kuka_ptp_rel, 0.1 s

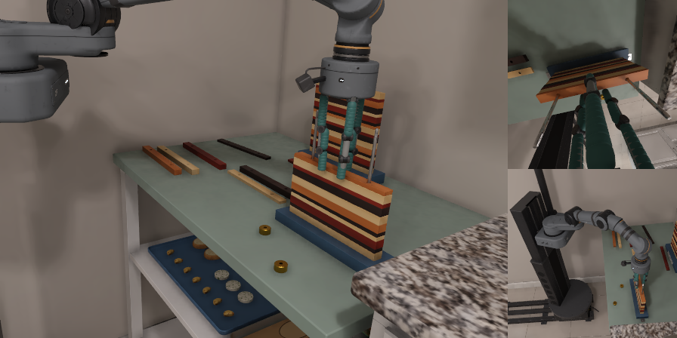R joints -13 37 64 47 -24 82 -100, 671 -178 166, 0 -1 -100, 79 -62 0, 43. Torso joints 839. Base. Camera 312 -924 442, 24 91 -34, 97 -23 5

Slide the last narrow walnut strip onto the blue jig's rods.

PTP_REL {A1 0.31, A2 -0.39, A3 -0.73, A4 0.11, A5 -0.28, A6 0.77, A7 -0.22}
